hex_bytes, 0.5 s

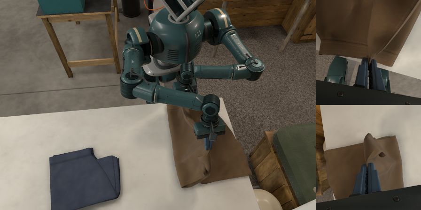R 205 875 414, 8 94 -32, -98 2 -20, 3. L 134 995 748, 0 100 0, -98 0 -19, 5. Base. Camera 1086, 0 82 58, 100 0 0

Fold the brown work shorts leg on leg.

800800800800800800F46800800800800800800FBA8308DA827
